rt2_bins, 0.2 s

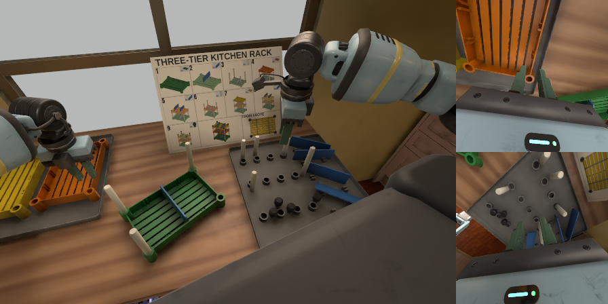R 432 -344 179, 1 0 -100, 84 -54 1, 32. L 611 184 75, 0 0 -100, -18 -98 0, 24. Base. Camera 106 -33 546, 64 -29 -71, -41 -91 0

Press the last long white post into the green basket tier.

0 113 96 124 128 128 128 181 128 128 128 128 128 128 198 128 128 128
